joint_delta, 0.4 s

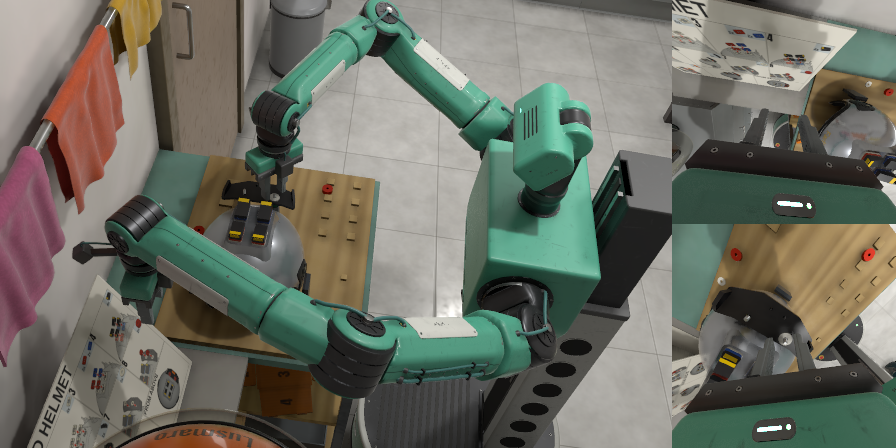R joints 116 22 -100 93 -66 89 -69, 568 -47 257, -1 0 -100, -68 -73 1, 29. L joints 126 33 -124 65 -58 92 26, 705 317 312, 0 0 -100, 4 -100 0, 45. Torso joints 504. Base. Camera 388 966 1350, 3 -66 -75, -98 -15 10

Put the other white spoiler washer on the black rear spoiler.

R500445498340516535437506 L499500500499500500500500 B500500500
